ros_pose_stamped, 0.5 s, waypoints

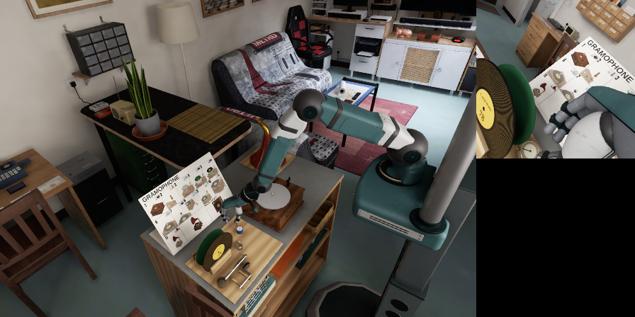R 563 309 173, 3 11 -99, 92 39 7, 22, tips 15 29 124, 24 65 125, 6 65 126. Base. Camera -7 891 1107, 52 -60 -60, -79 -61 -7
pose: {position: {x: 0.5630, y: 0.3088, z: 0.1729}, orientation: {x: -0.548, y: -0.834, z: -0.057, w: 0.018}}
gripper: {position: 0.0217}
thumb: {thumb_x: 0.0152, thumb_y: 0.0285, thumb_z: 0.1244}
index: {index_x: 0.0239, index_y: 0.0652, index_z: 0.1254}
middle: {middle_x: 0.0063, middle_y: 0.0652, middle_z: 0.1256}
base: {forward: 0.0000, left: 0.0000, turn_left: 0.000}

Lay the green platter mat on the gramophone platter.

pose: {position: {x: 0.5932, y: 0.3678, z: 0.1776}, orientation: {x: -0.700, y: -0.661, z: -0.196, w: 0.185}}
gripper: {position: 0.0219}
thumb: {thumb_x: 0.0153, thumb_y: 0.0289, thumb_z: 0.1244}
index: {index_x: 0.0239, index_y: 0.0653, index_z: 0.1253}
middle: {middle_x: 0.0063, middle_y: 0.0653, middle_z: 0.1256}
